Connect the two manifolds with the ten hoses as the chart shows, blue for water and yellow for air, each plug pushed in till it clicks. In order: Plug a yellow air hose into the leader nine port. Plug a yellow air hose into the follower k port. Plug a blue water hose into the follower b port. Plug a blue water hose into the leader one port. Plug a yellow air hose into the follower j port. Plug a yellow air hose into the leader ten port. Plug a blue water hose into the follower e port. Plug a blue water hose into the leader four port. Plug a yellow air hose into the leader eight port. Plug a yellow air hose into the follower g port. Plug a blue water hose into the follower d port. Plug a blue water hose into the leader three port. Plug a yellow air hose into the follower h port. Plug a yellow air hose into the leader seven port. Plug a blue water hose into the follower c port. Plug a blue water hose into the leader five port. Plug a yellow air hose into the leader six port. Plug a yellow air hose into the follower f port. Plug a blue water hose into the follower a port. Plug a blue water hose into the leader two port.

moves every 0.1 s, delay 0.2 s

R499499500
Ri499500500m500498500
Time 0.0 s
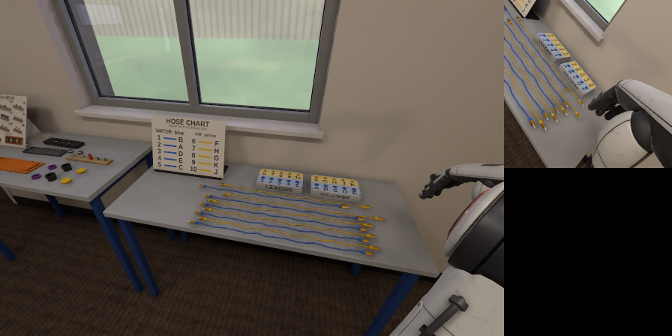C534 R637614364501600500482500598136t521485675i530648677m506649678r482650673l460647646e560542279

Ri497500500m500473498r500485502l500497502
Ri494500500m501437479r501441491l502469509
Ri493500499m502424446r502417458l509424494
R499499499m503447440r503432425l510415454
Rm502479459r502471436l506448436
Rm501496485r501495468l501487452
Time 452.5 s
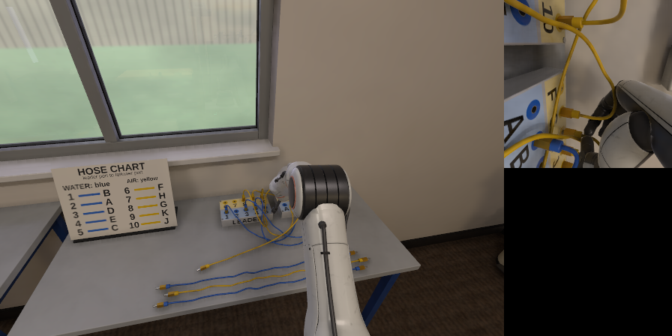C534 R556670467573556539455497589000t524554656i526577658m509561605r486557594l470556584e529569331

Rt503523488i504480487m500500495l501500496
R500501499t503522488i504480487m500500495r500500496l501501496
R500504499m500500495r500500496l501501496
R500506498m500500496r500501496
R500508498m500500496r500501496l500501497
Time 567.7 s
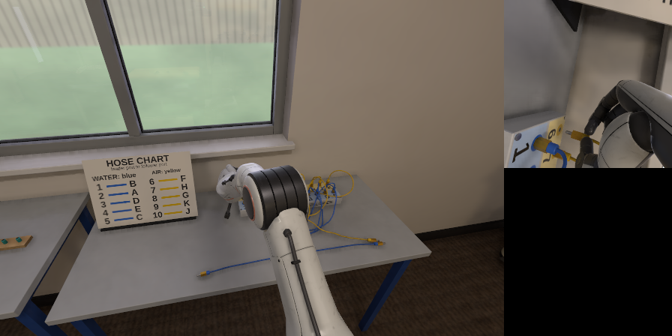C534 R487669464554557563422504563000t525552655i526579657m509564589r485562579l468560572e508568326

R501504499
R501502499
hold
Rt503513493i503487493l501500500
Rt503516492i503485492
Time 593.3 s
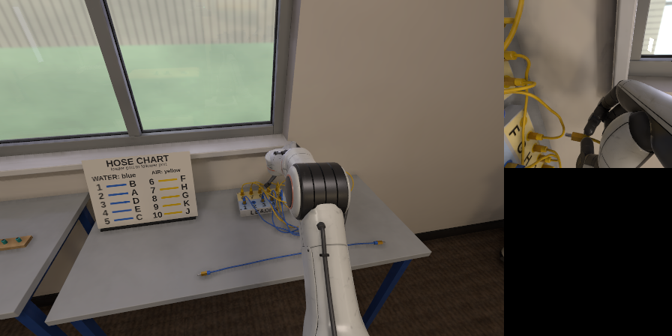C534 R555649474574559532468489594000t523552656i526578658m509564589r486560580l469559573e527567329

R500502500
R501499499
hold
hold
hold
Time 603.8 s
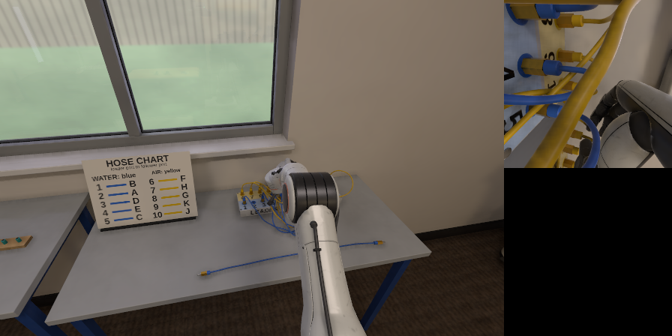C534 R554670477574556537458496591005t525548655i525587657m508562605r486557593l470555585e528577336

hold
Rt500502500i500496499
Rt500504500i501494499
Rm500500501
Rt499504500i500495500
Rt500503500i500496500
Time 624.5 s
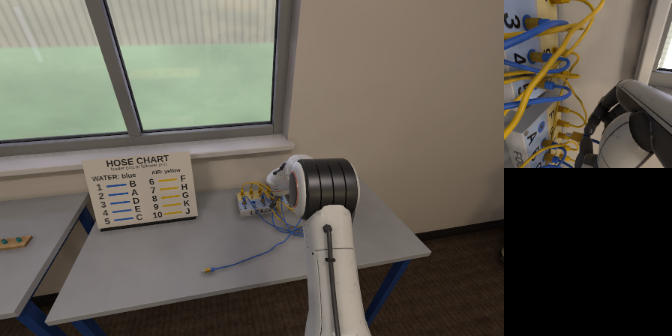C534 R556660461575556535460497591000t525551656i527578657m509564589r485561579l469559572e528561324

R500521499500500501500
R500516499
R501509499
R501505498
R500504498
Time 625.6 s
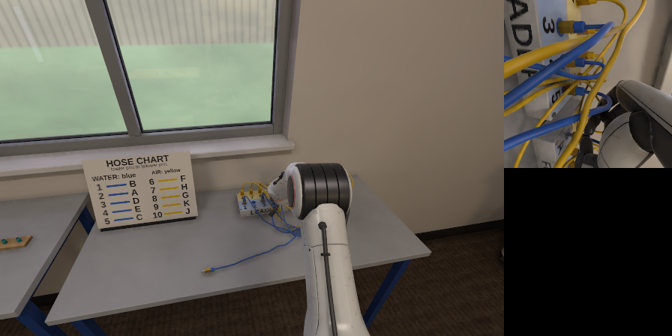C534 R556673461573559534460497591000t525551656i527578657m509564589r485561579l469559572e528567329

R499508498501500499500
R499510496
R500509496501500499500
R500511496
R500513496501500499500
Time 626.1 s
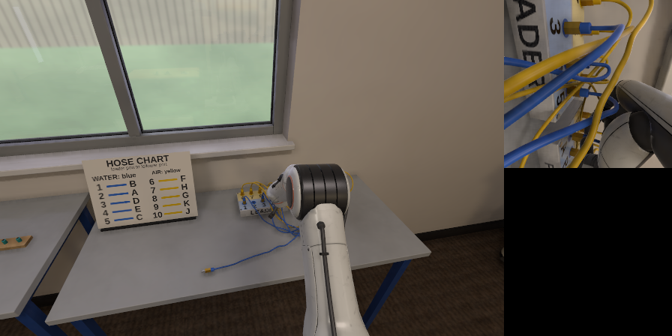C534 R555674461574557535460496591000t525552655i526578657m509564589r485561579l469559572e528568330

R500513495502500499500t503521488i504479486
R501513496498500500500
R502513498494500501500
R503512499493500503500
R503512498495500503500
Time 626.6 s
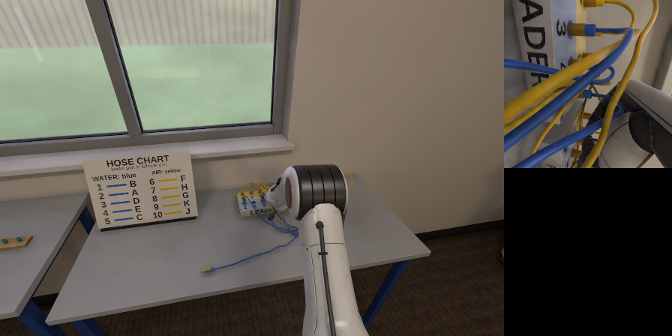C534 R555675461574556537460494591000t522552655i526579657m509564589r485561579l469559572e528568331

R503508498498500501500
R503505497500500499500
R503501498501500499500
R503498499
hold
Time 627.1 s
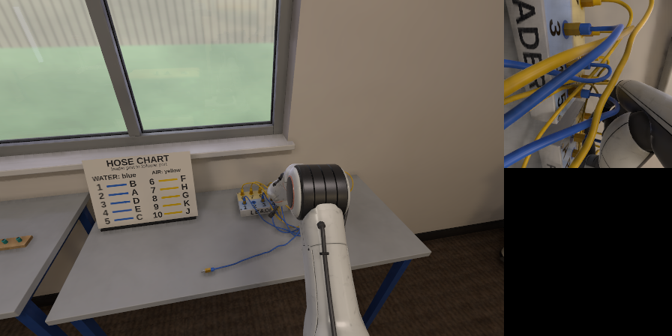C534 R555675461573559534460497591000t522552654i526579657m509564589r485561579l469559572e528568330

R502498499
hold
hold
Rt502511495i502488494
Rt499500500i500499500
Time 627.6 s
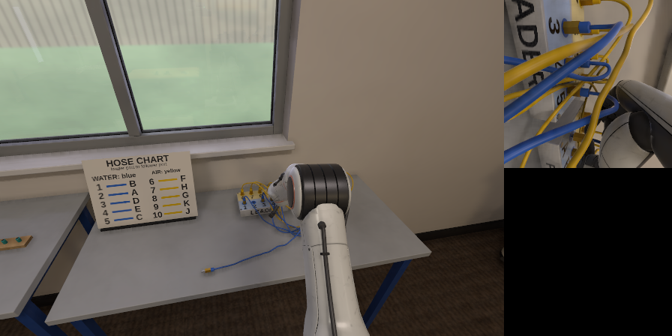C534 R556675461573559534460497591000t523552655i527579657m509564589r485561579l469559572e528568330

Rt500499500i500501500
Rt500498500i500502500
R500499499t500497500i500503500
Rt500496500i499505500m500499502r500499501l500499501
Rt501497500i499505500m500499507r500498506l501498505
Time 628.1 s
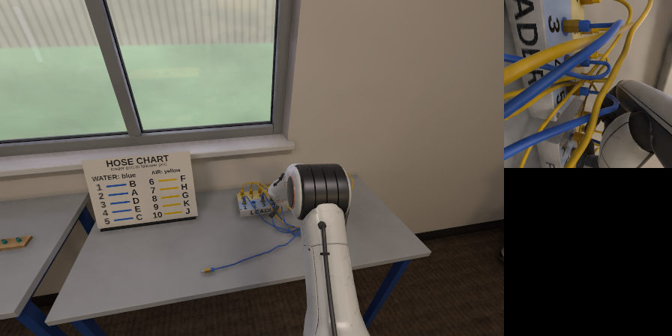C534 R556675461573559534460497591001t523550655i527580657m509564589r485561579l469559572e528568330

Rt502499499i499503499m500499508r500498505l500498504
Rm499500509r500498509l501498507
Rm499500508
R501497499500500499500m500500503r500499506l501500504
R502493499501500498500m500500503l501500502
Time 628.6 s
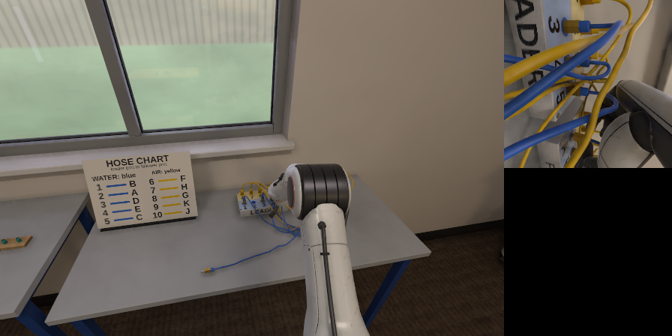C534 R556674461573559534460497591005t524547654i526585657m509563600r486558588l469556579e528568330

R503489500m500500503r500500503l501500502
R503488500501500499500l500500502
R503490500501500499500m500500502l500500502
hold
Rl501499501
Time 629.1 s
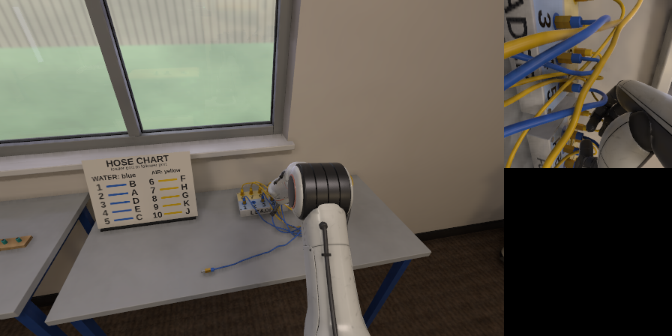C534 R557670461574557535460497591005t524547654i526586657m509562605r486557593l469556583e529566329

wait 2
Rt500505500i500495500
hold
Ri500495500
Rt500503501i501495500
Ri501495500
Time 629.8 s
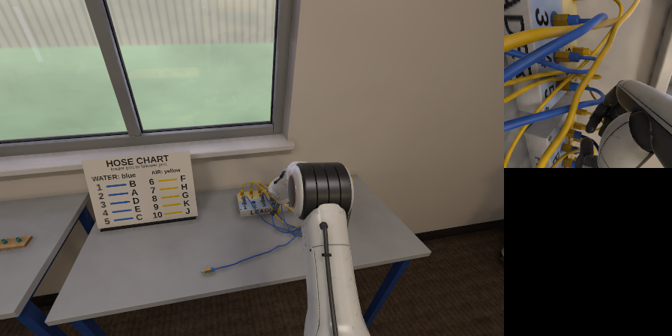C534 R557670461575556535460497591000t524551654i526582657m509562605r486557594l470555584e529566328

Rt500503500i501495500
Rt500504500i500495500
Rt500505499i500495499
R501500499i500494498
R501503498t500501499i500498499
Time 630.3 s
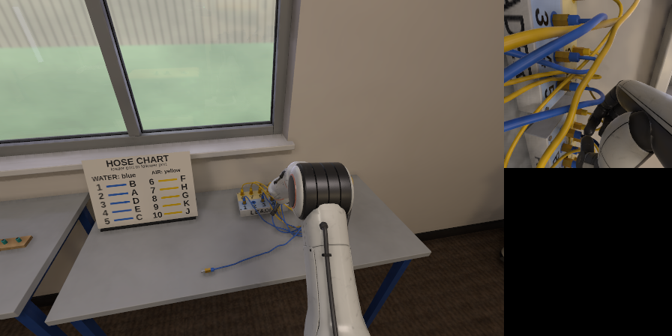C534 R557670461575556535460496591000t524554655i527576658m509562605r486557594l470555584e529566328

R500505498t502509495i502491494m500500498r500500498l500500498
R500508498t503517491i504484490m500499495r500500496l501500496
R500510497t504522487i505479486r500500496l501501496
R499512496t504522488m500500495r500500496l501501496
R499513497m500500495r500500496l501501496
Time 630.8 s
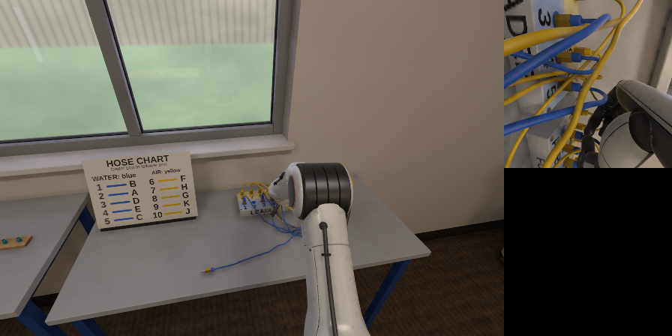C534 R557670461575556535460496591000t524555655i526575657m509562604r486557592l470555583e529566329

R500514498499500499500r500501496
R502514498m500500496r500501496l500501497
R503511497m500500496r500501496l500501497
R503512496m500500496r500501496l500501497
R502512494m500500496r500501497l500501497
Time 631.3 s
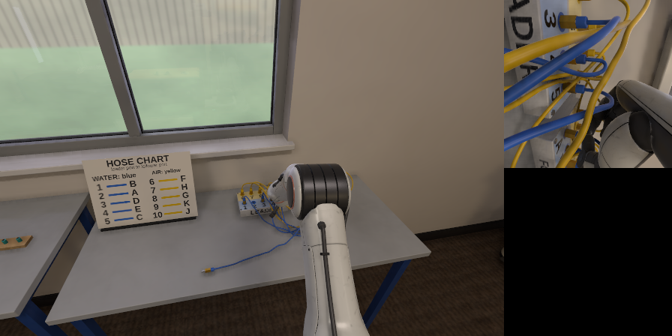C534 R557672462575556536460495591000t524556654i527574656m509561596r486557586l470557577e528568330

R502513494m500501497r499502498l500501498
R501513496m500502498r499502498l500501499
R500511497m500502498
R501506498r500502499
R501503498
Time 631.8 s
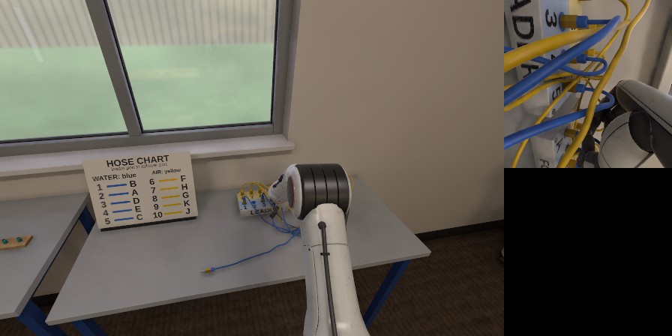C534 R557672461575556536460495591000t524557654i527575656m510563590r486560580l469559572e528567330

hold
R501503498
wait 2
R501501498t503518490i504482489m500500502r500500501l500500501
R500498498t502506495i501495495m499501505r500498505l502497503
R497495497t501493499i499509499m499500509r500495508l501498506
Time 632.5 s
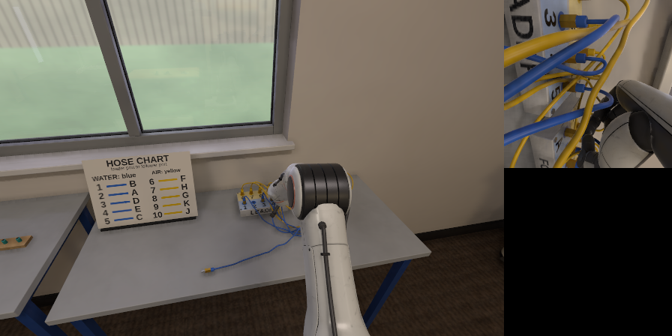C534 R557672461575556535460496591000t524557654i526575656m510564589r486561580l469559572e528567330

R493492495t500488500i498514500m500498508r500498506l501498507
R485484492t500487501i498514501m500499506r500499504l500499505
R480479490t500493501i499507501m500500503r500500503
R479477489500500501500i500501500m500500503r500500503l500500502
R480478488499501502500m500500503r500500503l500500503
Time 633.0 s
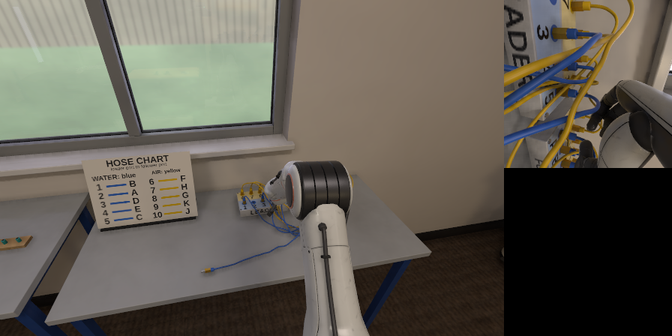C534 R552667458575556536459496591010t524544654i525590657m509563599r486557588l470556580e527564327

R477473484497501506500t500501500m500500503r500500503
R473469478496501511500m500500503r500500503l501500502
R472469472495502514500
R472475467494502515500m500499502
R472482465494502516500
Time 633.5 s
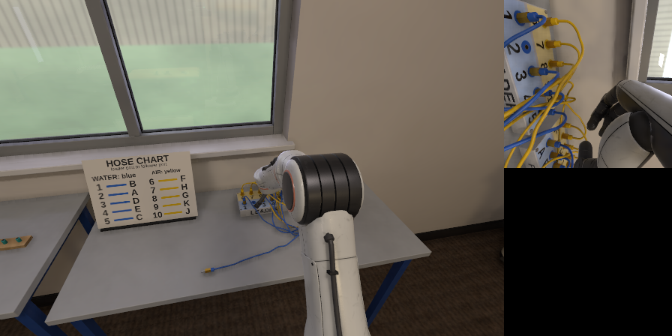C534 R541655451570563534460495592011t524544654i525590657m509563603r486557593l469556584e524554315

R472487464493502517500
R473492464493502518500
R473494464493502518500
R474497466493502517500
R474499467494502517500
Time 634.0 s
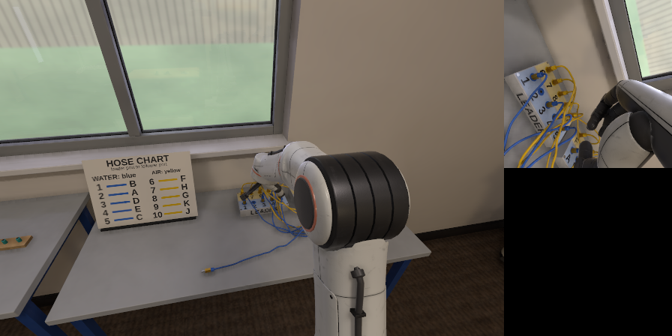C534 R523647430546586523465493593010t524544654i525590657m509562605r486557594l470556584e525543297

R476499468494501517500
R477499468493501516500
R477500469493502516500
R476501469493502516500
R476501469494501517500
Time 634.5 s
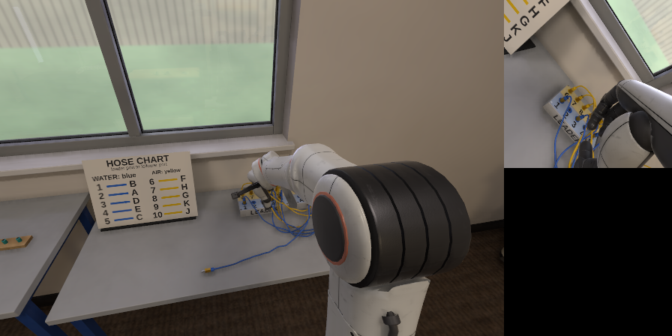C534 R508647412520597513469494595010t524544654i525590657m509562605r486557594l470556584e527538285

R476502468494501517500
R475504467494502517500
R475506468493502517500
R477510469493501517500
R478514470494501516500
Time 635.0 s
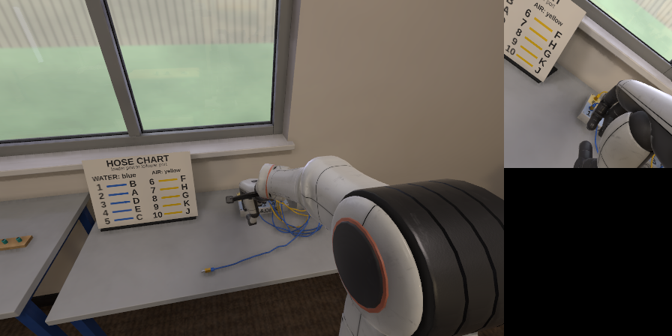C534 R493649394491600503474495596010t524544654i525590657m509562605r486557594l470556584e529536275

R480518474495501514500
R483521477495501513500
R485526479495501513500
R486530481496501512500
R485535483496501512500
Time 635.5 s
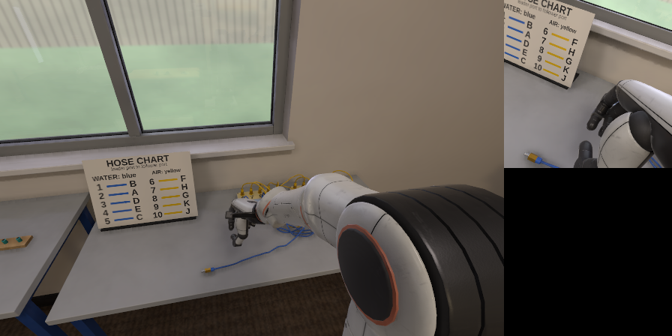C534 R481657380468594494476498597010t524544654i525590657m509562605r486557594l470556584e530536273

R485539484496501512500
R488534489498502509500
R491525494
R495512497
R499504498499500501500
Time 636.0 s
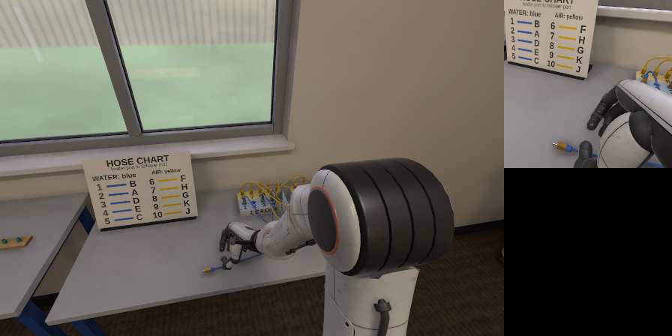C534 R471676371449585489478500598010t524544654i525590657m509562605r486557594l470556584e527539287

hold
R501499499500500500500
R500501499
R495509498
R489517497500499500500
